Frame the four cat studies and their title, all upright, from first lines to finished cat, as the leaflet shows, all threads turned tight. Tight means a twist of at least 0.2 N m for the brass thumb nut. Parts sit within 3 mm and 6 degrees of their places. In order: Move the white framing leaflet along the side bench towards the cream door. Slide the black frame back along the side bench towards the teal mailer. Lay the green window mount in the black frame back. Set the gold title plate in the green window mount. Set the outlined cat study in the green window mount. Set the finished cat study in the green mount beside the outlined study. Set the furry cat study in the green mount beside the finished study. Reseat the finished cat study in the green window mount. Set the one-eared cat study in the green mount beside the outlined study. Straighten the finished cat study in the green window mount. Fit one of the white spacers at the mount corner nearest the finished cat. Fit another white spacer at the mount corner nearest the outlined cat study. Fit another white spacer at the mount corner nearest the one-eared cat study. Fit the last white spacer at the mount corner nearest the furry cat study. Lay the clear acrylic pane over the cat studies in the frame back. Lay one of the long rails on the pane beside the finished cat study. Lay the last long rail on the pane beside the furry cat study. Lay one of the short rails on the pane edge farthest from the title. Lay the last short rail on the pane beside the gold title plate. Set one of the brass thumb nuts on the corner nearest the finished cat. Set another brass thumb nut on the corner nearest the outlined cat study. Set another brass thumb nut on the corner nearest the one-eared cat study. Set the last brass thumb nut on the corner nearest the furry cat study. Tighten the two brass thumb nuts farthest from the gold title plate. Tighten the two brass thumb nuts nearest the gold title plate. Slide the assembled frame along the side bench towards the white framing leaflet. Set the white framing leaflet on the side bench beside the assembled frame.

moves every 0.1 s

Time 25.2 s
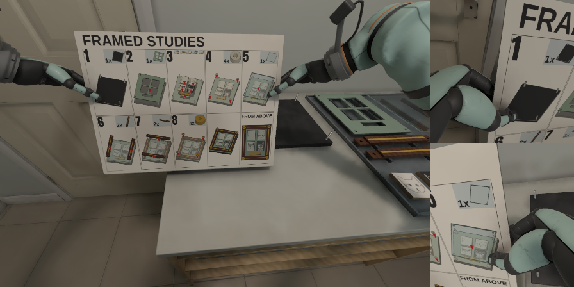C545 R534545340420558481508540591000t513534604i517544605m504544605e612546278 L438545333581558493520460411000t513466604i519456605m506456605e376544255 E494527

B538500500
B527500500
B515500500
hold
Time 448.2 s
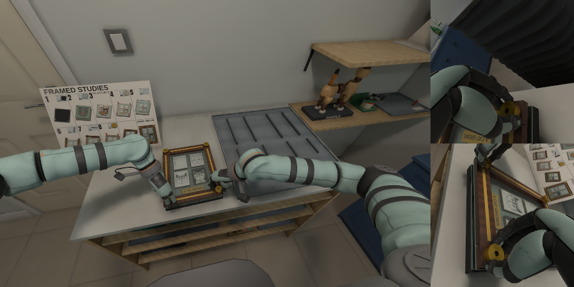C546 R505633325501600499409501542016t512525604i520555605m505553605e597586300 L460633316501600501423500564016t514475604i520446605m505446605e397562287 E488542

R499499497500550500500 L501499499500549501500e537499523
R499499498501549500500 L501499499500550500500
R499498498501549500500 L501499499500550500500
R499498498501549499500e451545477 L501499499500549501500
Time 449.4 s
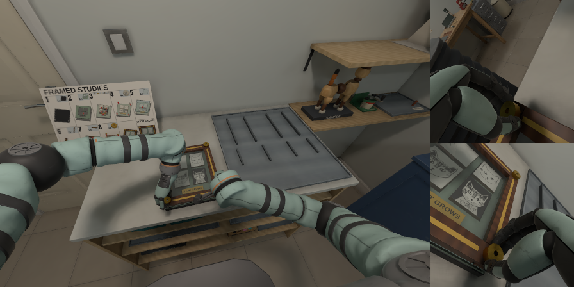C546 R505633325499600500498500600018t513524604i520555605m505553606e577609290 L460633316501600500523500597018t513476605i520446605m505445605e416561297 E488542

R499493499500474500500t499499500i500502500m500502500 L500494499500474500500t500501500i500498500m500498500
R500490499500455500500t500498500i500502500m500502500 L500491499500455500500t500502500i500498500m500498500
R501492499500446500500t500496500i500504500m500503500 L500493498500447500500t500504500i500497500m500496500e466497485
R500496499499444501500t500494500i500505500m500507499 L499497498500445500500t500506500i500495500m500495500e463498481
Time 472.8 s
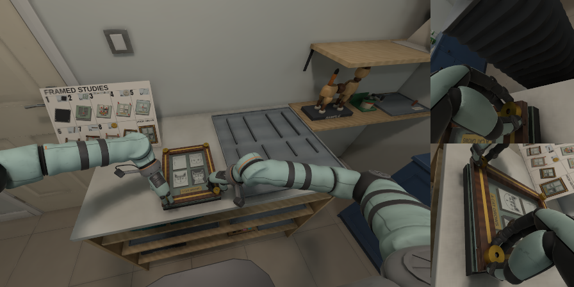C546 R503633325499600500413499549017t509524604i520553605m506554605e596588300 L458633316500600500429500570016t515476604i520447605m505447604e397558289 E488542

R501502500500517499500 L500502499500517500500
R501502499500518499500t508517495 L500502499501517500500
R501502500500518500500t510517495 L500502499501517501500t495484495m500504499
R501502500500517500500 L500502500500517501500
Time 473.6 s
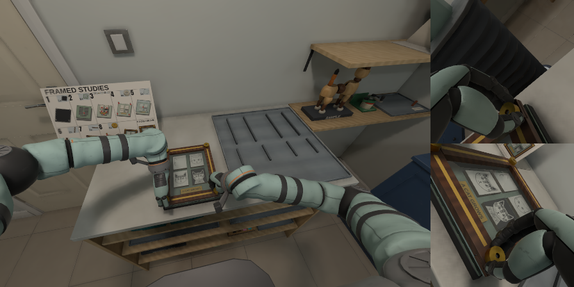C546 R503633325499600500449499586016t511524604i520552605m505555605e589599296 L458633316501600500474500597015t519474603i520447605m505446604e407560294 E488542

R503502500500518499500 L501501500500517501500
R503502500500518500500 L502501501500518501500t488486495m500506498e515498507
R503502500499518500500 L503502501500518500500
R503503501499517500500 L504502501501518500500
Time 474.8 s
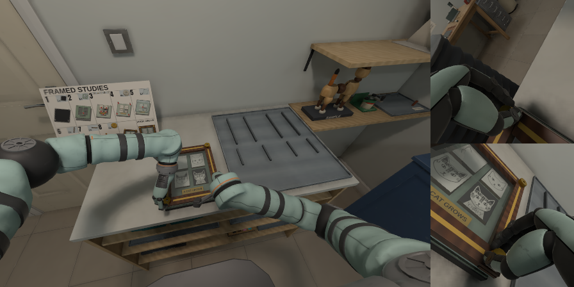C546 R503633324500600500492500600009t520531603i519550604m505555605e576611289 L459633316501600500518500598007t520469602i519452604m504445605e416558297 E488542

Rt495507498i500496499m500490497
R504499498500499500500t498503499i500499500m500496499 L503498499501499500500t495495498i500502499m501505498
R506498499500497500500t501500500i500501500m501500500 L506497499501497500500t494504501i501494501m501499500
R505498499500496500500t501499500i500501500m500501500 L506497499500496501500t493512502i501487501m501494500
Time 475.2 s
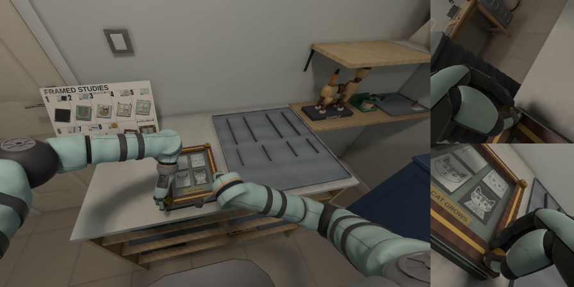C546 R504633324500600500489500599011t520530603i519551605m505556606e578610289 L460633316501600500515499599012t519471603i520450604m504443605e416558297 E488542

R503498499499495500500t500498500i500502500m500502500 L504497499500495501500t493514502i501487501m501494500
R502495499500492500500t499497500i500502500 L502494499500480500500t494513501m501495500
R501491499500488500500t498495500i499505500m500504499 L501491499500460500500t498506500i500496500m501498500
R500492499500485500500t494490501i500508500m500504500 L499493499500450500500t500502500e468496486
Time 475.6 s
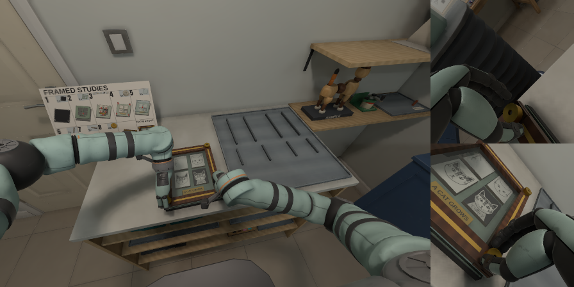C546 R504631324500600500475500597018t520526603i519555605m505559605e581607291 L460630316500600500474500597033t512484604i520438605m506438605e410558295 E488542

R500496499500484500500t494490501 L498496498500449499500t501499500e464497482
R500500499500485500500t495493501 L499498499501448499500e464498479
R500502499500486500500t497497501 L500499499500448500500
R500501499500490500500t498499501 L500499499500448500500
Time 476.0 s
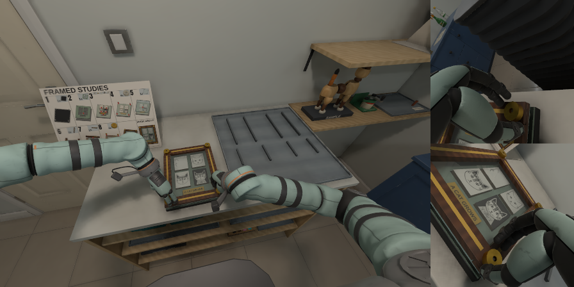C546 R504631324500600500456500590031t514518604i520561605m505561605e588601294 L460630316499600501419499559032t513483605i520438605m506438605e395556287 E488542

L500499498500448499500e472486478
L500498499501449499500
L500499499501451500500
R501499499 L501498499501460499500
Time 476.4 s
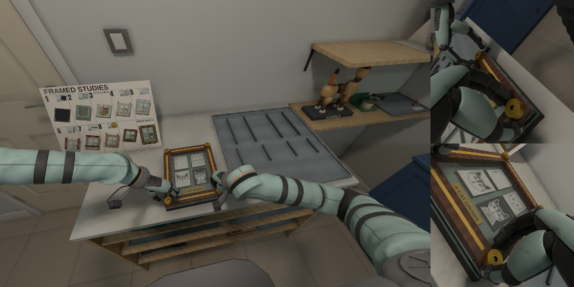C546 R504631324500600500453500588031t513517605i520561605m505561606e589600295 L460630316498600501402498478032t513483605i520438605m506438605e388545281 E488542

L501497498500473499500e514468509
L502498497499481499500
L502499497500483499500
L500499499501482500500
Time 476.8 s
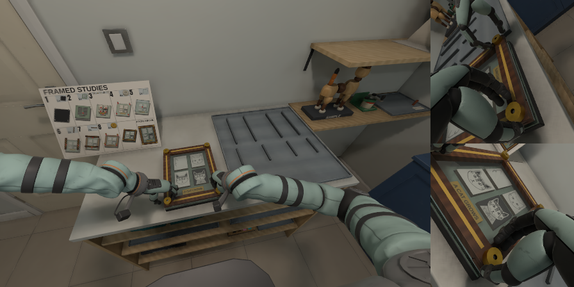C546 R504631324500600500453500588031t513517605i520561605m505561606e588600294 L460630315499600500413499450032t513483605i520438605m506438605e386542280 E488542

L499499500501481500500
L500499499500470500500
L501499499500457500500
L501500500501449500500
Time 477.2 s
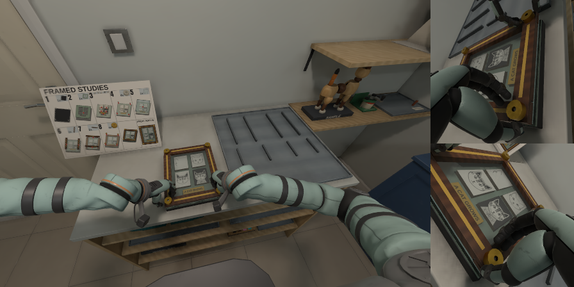C546 R504631324500600500453500588031t513517605i520561605m505561606e589600294 L460630315499600499450499414032t513483605i520438605m506438605e382557274 E488542

L501502500501449500500e517536509
L501502499501465500500
L501500499501486500500
hold
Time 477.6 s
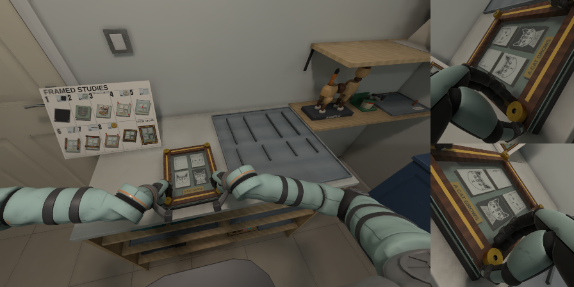C546 R504631324500600500453500588031t513517605i520561605m505561606e588600294 L460631316500600500489500401032t513483605i520438605m506438605e386568276 E488542

hold
hold
hold
R502500500t499506500i500497501m500495500 L503502498t500495500i500504500m500504500
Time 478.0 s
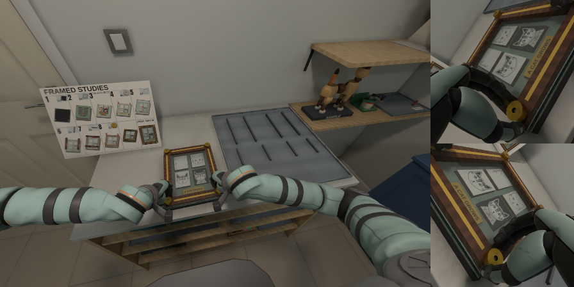C546 R504631324500600500453500588031t513518605i520561605m505561606e588600294 L460631316500600500489500401032t513483605i520438605m506438605e387568277 E488542

R503502501 L505504497m500505500
R502502500t500506500i500496501m500494500 L504503498t500495500i500504500m500505500
R501501499i500494500m500494500 Lt500496500i500504500m500505500
Rt500500499i500493500m500494500 Lt500496500i500504500m500505500
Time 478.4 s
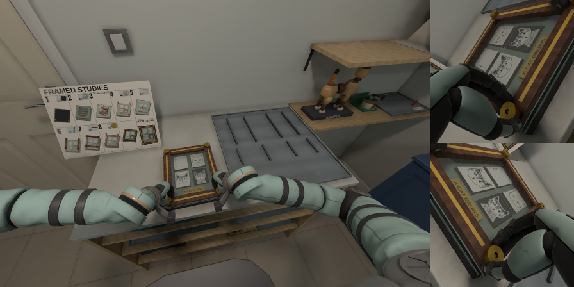C546 R505632325500600500453500588021t513522605i520557606m505555606e589600294 L461633315500600500489500401022t513478605i520443605m506443605e387570277 E488542

Ri500493499m500499499 Lt500501500i500504500m500505500
R500499499t500505499i500497499m500497499 Li500505500m499500500
R500499499t501515497i499495498m500494498 Li500505500
R500499503t502522493i499491497m500491496 L499499503t500494499i499501500m500503499
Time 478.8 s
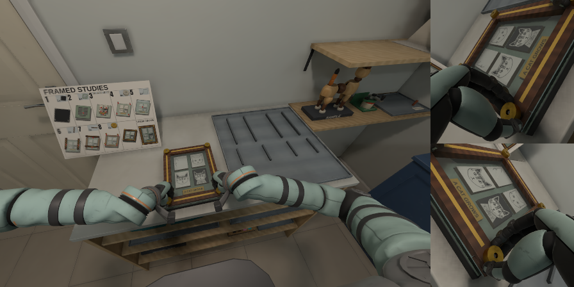C546 R505633325500600500453500588018t513523605i520553605m505553605e589600294 L461633315500600500489500401021t513479605i521447606m505445605e388569277 E488542

R499498508 L498499508t501486497i499504498m500507498
R497498515t502523492i499491497m500492496 L497499514t501481495i499506498m500509497
R495499520t502523491 L496499520t501480494i499507498m499508497
R495498524t502523492i498490497 L495499525t501478492i499508497m499508496
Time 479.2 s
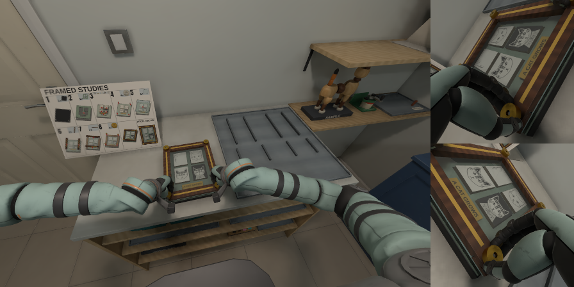C546 R504633332500600499453500588016t513523604i520553605m505552605e588599297 L460633323500600500489500401017t514478605i520449605m505448605e388568279 E488542

R495498526 L494499527500500500500t501477492m500508496
R495498527 L494499528e505492507
R495498526 L495498528
R495498526 L495498528
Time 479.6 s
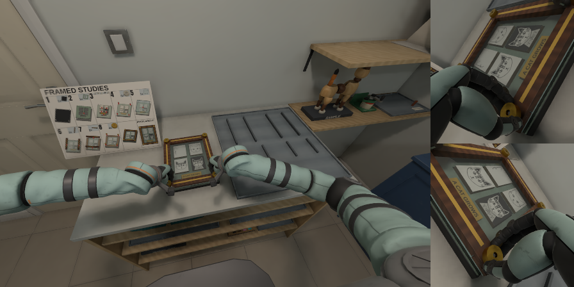C546 R502633342500600499453501588016t513524605i520553606m505552605e584597301 L458633333499600499489499401016t514477605i520449604m505448604e390566281 E488542

R495498526 L495498527t499481494i498505499m499507498
R495498526 L495498527501501500500t499479493i498506498m499508497
R495498526500501500500 L495499528t499478492i498507498
R495498526 L495499528i499508497m500509496
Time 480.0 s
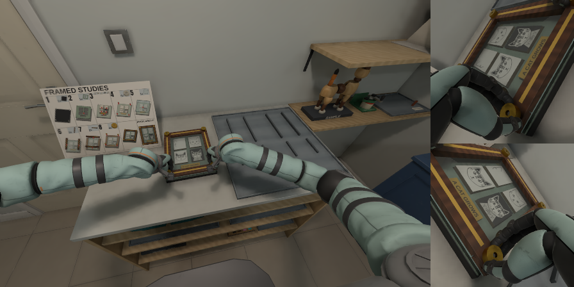C546 R499633355500600499454501589016t513524605i520553606m505552605e579594305 L456633346500600499488499401016t514477605i519448605m505448605e393565284 E488542

R495498526 L494498527
R495498526e488491510 L494498527
R495499526e488491510 L495499527
R496498525 L495499527501501500500t498484495i499504499m500506498
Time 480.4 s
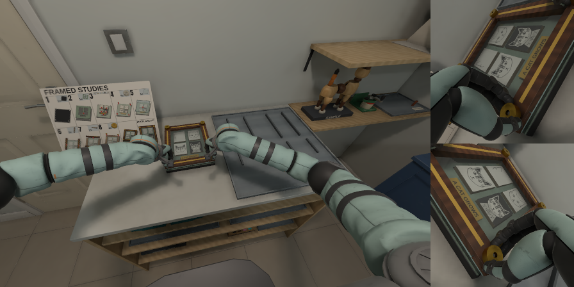C546 R497633367500600499454501589016t513524605i520553606m505552605e574590309 L453633358500600499488499401016t514477605i520449604m505448605e397564287 E488542

R495498524501501500500 L495498526t498483495
R496499523 L495498524t499481494i499505499
R496499519 L496499519t499479493i499507498m500508497
R498498511 L498499511t499481494i499506498m500507497e508497506
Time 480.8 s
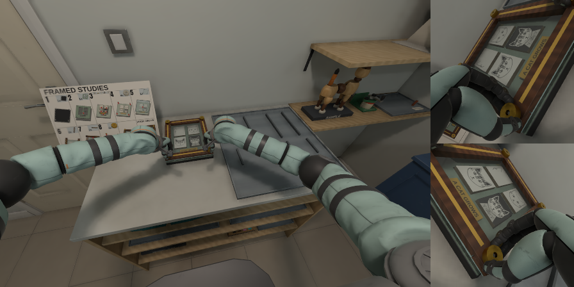C546 R496633375500600499454501589016t513523605i520553606m505552605e568588312 L452633366500600499487499401017t513477604i520448605m505447605e402564290 E488542

Lt499479493i499507498m500509496e504497503
Lt499478492
hold
Rt503521493i498491497m499493497 Lt499480494i499506498m499508497
Rt501510498i499496499m500497499 Lt499491498i500503499m500504499
Rt500499500i500501500m501500500 Lt500501500i500499500m500499500
Rt500499500m500501500 Lt500501500
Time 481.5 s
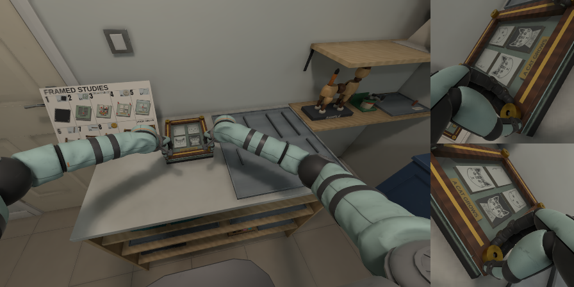C546 R496633376500600500455500589017t513523605i520554606m505552605e567588312 L452633367500600500487500401017t513478605i520448605m505448605e403563291 E488542

Rt500499500i500502500m500502500 Lt500501500i500498500m500498500
Rt500499500i500502500m500502500 Lt500501500i500497500m500497500
Rt500497500i500504500m500504500 Lt500503499i500495500m500496500
Rt500491499i500509500m500510500 Lt500508499i500487500m500490500
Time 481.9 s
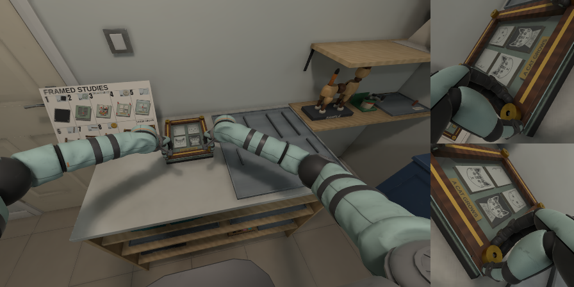C546 R496632376500600500454500589023t513520605i520556606m506555605e567588312 L452633367500600500487500401023t513481605i520445605m505444605e403563290 E488542

Ri500510500m500510500 Li500485500m500490500
Rt500495500m500508500 Lt499504500i500486500m500491500
Li500491499m500494500
Li500501500
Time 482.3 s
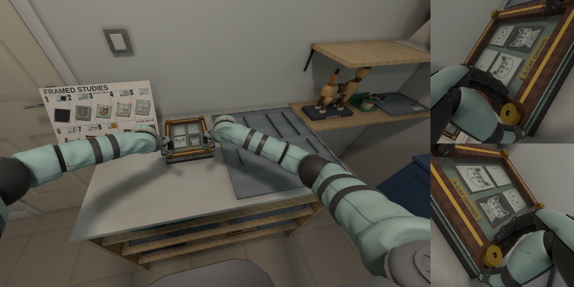C546 R496633376500600500454500589040t513513605i520566606m506565605e567588312 L452633367500600500487500401042t513487604i520430605m505435605e403563290 E488542

Li500504501m500497501
R500491499i500499500 L500491499i500505501
R500481499 L500481499
R502473499499500501500 L498472498499500499500m500501500
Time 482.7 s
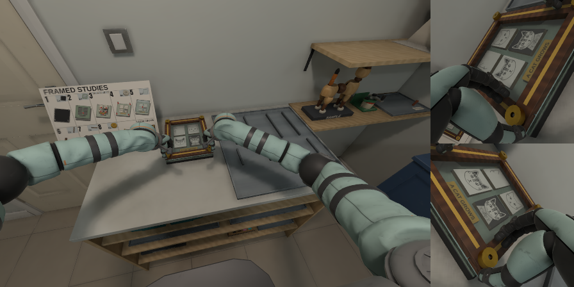C546 R496629376500600500454500589040t513513605i520566606m506566605e568586313 L452629367500600500487500401042t513487604i520434605m505432606e402561290 E488542

R505467500498501502500 L495466498499499498500m500502500
R513464504496503505500 L486463498498497494500
R521462508493505509500 L474461498497494489500
R526462509491506511500 L467462497496492486500
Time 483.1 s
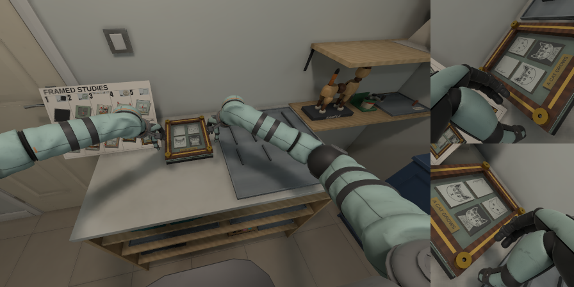C546 R501614378492599494458502591040t513513605i520565606m506566605e573580315 L445614367509600497492498400040t513487604i520434605m505434605e395553287 E488542

R529463510490507512500 L465463497495492485500
R530463511490507513500 L464464497495492484500
R531463511490507513500 L464464497495492484500
R531463511490507512500 L465464497495492485500
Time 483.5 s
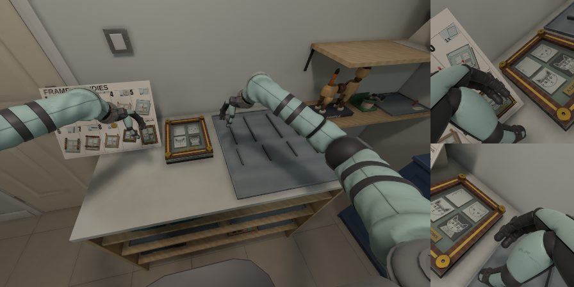C546 R513598382472594481467509594040t513513605i520565606m506566605e582573315 L430598366533594492503491400040t513487604i520434605m505434605e385548278 E488542

R530464511490507512500 L465464497495492485500
R530465510490507512500 L465465497496492485500
R529466510491507512500 L467466496496492485500
R524471508492506510500 L473471496496493487500
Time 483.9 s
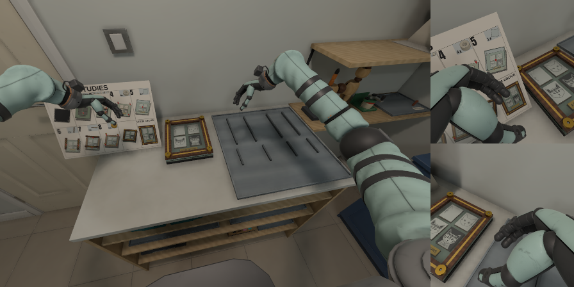C546 R526583387452583472475518595040t513513605i520565606m506566605e587566315 L416583365554584492512482402040t513487604i520434605m505434605e380545273 E488542

R518478506494504508500 L479478498497495491500
R511487503497503505500 L488487498498497495500
R504494500 L496494498
L500498499
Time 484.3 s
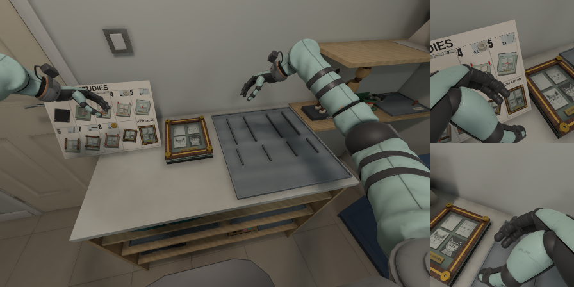C546 R530577389444577470477521595040t513513605i520565606m506566605e588563315 L410577365562578492515478404040t513487604i520434605m505434605e380544272 E488542

hold
hold
B501503500
B503511500
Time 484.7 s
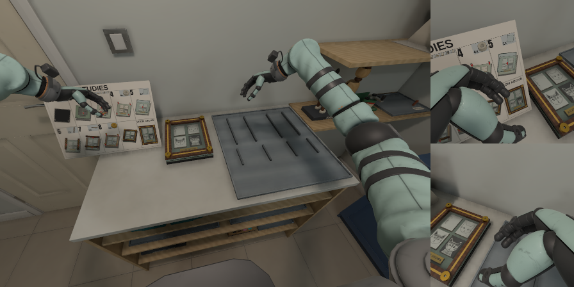C546 R530577389444577470477521595040t513513605i520565606m506566605e587563315 L410577365562578492515478404040t513487604i520434605m505434605e379544272 E488542

B505522500
B508532500
B511541500
B513549500
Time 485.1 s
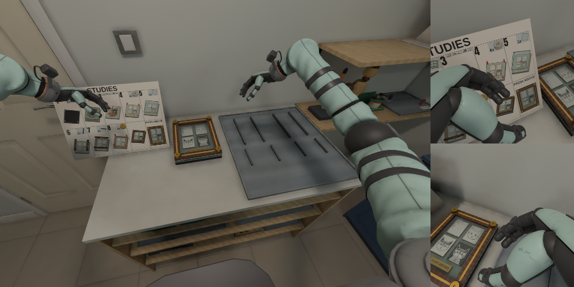C546 R529577389444577470477521595040t513513605i520565606m506566605e586563316 L409577365562578492515478404040t513487604i520434605m505434605e378544272 E488542

B514555499
B516560499
B517563500
B517564500
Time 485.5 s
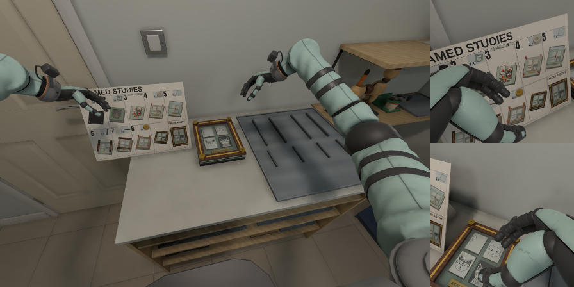C546 R530577389444577470477521595040t513513605i520565606m506566605e587563315 L410577365562578492515478404040t513487604i520434605m505434605e379544272 E488542

B516563500
B516561500
B515557500
B514552499
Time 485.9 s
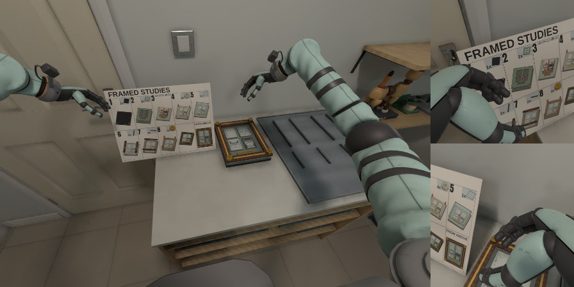C546 R531577389445578470477521595040t513513605i520565606m506566605e589563315 L410577365562578492515478404040t513487604i520434605m505434605e381544272 E488542

B512545499
B510536500
B507527500
B504517500
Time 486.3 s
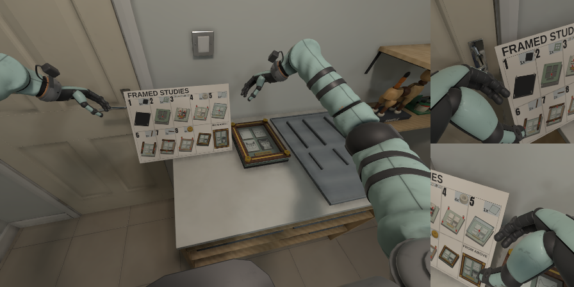C546 R531577388445578470478521595040t513513605i520565606m506566605e590563315 L411577365562578492515478404040t513487604i520434605m505434605e382543271 E488542

hold
hold
hold
hold
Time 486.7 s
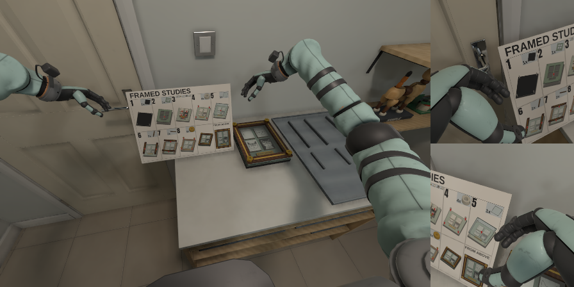C546 R531577389444577470477521595040t513513605i520565606m506566605e588563315 L410577365562578492515478404040t513487604i520434605m505434605e379544272 E488542

hold
hold
hold
L500498498
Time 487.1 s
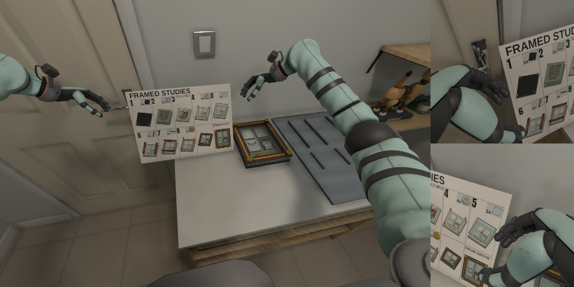C546 R530577389445578470477521595040t513513605i520565606m506566605e588563315 L410577365562578492515478404040t513487604i520434605m505434605e380544272 E488542

hold
hold
L501499499
R500504499e498504502 L500504499e501511504
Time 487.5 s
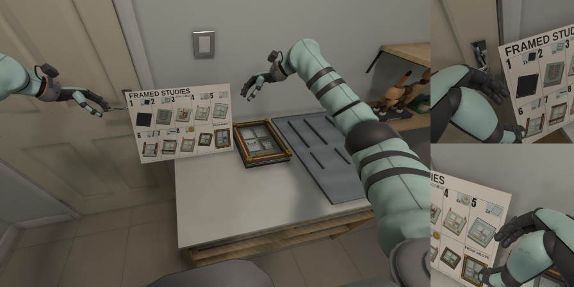C546 R530577389445578470477521595040t513513605i520565606m506566605e588563315 L410577365562578492515478404040t513487604i520434605m505434605e379544272 E488542

R499512499e500511503 L500512499e500523504
R499519500e501518504 L500519500e499531505
R500524500499500500500e502522504 L500524500e498534505
R501525499e503524504 L501525499499500500500e498533504
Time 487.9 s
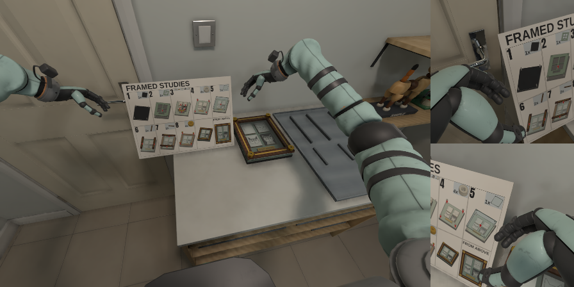C547 R531578387445578470477521595040t513513605i520565606m506566605e590564314 L410579363562578492515478404040t513487604i520434605m505434605e379550271 E488542

R501520499e503522504 L501520499e498528504
R500517498e503520504 L501517498e497525504
R500516498e503520504 L500516498e497525503
R500517498e503520504 L500517498e497526504
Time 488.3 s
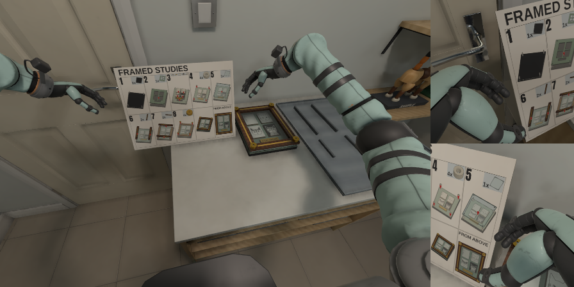C549 R532578382445577469478522595040t513513605i520565606m506566605e593563310 L411578358562578491515477404040t513487604i520434605m505434605e378550266 E488542

R500517499e504519504 L500518499e497525504
R500517499e504519505 L501517499e496525504
R501515498e505519505 L501515498e496526504
R501511498501500500500e505517505 L500510498501500500500e495523503
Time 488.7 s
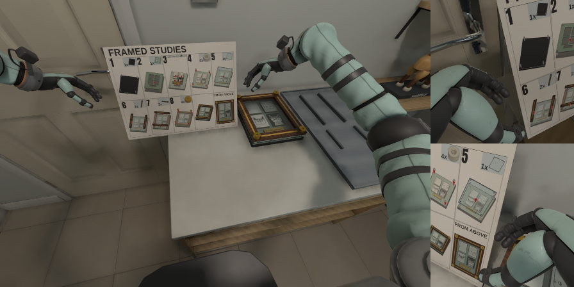C551 R533576377445577469478522595040t513513605i520565606m506566605e597562306 L412577354562578491515477404040t513487604i520434605m505434605e377552262 E488542

R501503497e504508503 L500502497e497515503
R501497497e501500502
hold
L501499498
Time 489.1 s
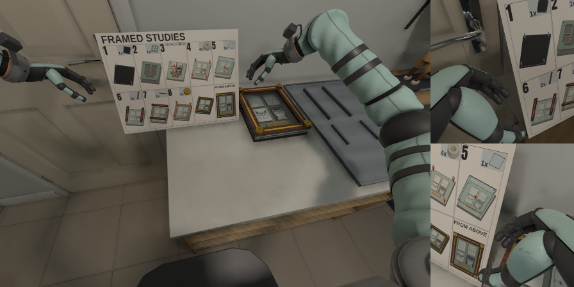C553 R534572373445578470478521595040t513513605i520565606m506566605e600557303 L413572350562578492515478404040t513487604i520434605m505434605e376549259 E488542

hold
Rt500501500i500498500m500499500 Li500501500m500501500
R500501506498502502500t500506500i500494500m500495500 L499501506499498497500t500495500i500505500m500505500
R499501514495506505500 L497501514498494494500
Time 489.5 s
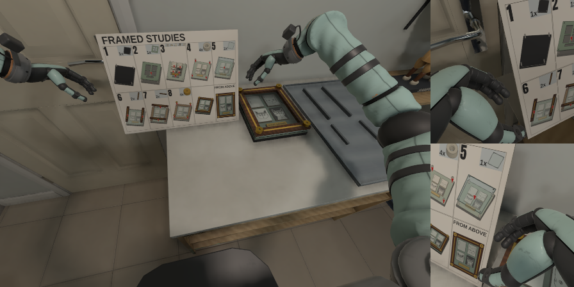C552 R534572374444577470478521595039t513513605i520564606m506565605e599558304 L413572351562578492515477404040t513487604i520435606m505434605e377550261 E488542

R499502521493509507500t500501500i500498500m500499500 L496502521496491491500i500505500m500505500
R500503525492510508500t500507499i499495499m500497499 L496503525496490489500t500499500i500501500m500501500
R500504526491511508500t499502500i500499500m500498500 L495503526496490489500t500494499i500504499m500504499
R499503525491512508500 L495502526495489489500t500499500i500501500m500501500
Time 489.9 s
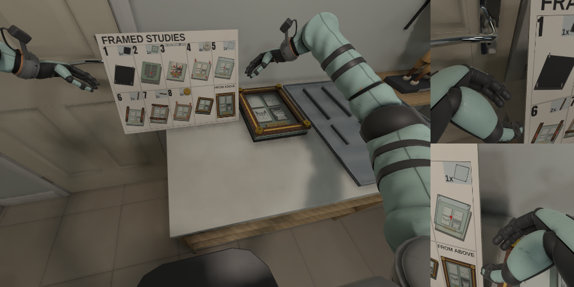C552 R533574386431565470489532594026t513520604i520558605m506560605e591558309 L411574362575566497524467409029t513482604i520440605m505440605e383552269 E488542

R494502519493510507500 L501501522496490491500t500495499i500504499m500504499
R488501511495507504500t500499500i500501500 L509500516498493494500t501489498i499506499m500506498
R485500503498504502500 L514499509499496497500t500501500i500499500m500499500
R483499498 L516499504t500504501
